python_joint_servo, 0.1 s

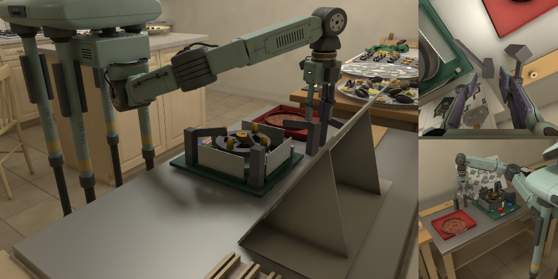R joints 14 110 -82 70 -74 104 -94, 767 231 129, 0 0 -100, 44 90 0, 44. Torso joints 553. Base. Camera 1114 -643 445, -60 70 -40, 76 64 -2
arm.servo_j([0.250, 1.915, -1.423, 1.226, -1.290, 1.818, -1.647])
arm.gripper.move(0.044)
torso.move(0.553)
base.move(0.000, 0.000, 0.000)

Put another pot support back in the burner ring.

arm.servo_j([0.261, 1.891, -1.435, 1.257, -1.302, 1.793, -1.635])
